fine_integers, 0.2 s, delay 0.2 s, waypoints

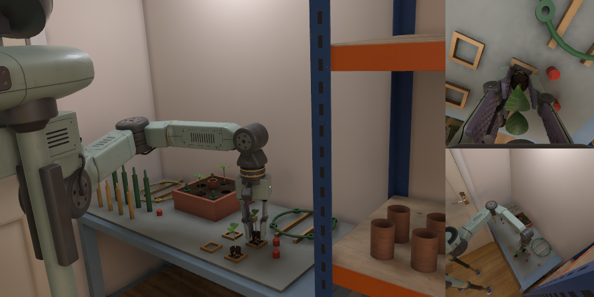R 593 -275 52, 0 0 -100, 22 -97 0, 23. Base. Camera -314 -734 543, 83 50 -25, 50 -87 -7
59313,-27466,5210,31214,3539,-15,2314,0,0,0

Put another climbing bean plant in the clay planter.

61291,-25733,10443,31151,3767,-30,2211,-42,-4,-2
